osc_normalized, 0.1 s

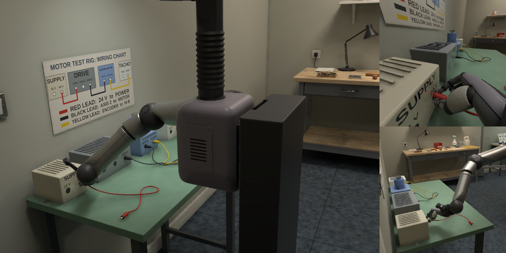R 669 -147 52, 74 -2 -67, -3 -100 0, 2, tips 9 32 103, 14 56 106, 6 37 53, -9 36 47. Base. Camera -299 756 660, 45 -84 -30, -88 -47 -3

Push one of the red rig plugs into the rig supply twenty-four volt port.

[0.000, 0.000, 0.000, 0.000, 0.000, 0.000, 0.77, 0.006, -0.023, 0.000, -0.002, 0.012, -0.003, 0.000, -0.003, 0.007, 0.000, -0.003, 0.013, 0.000, 0.000, 0.000]
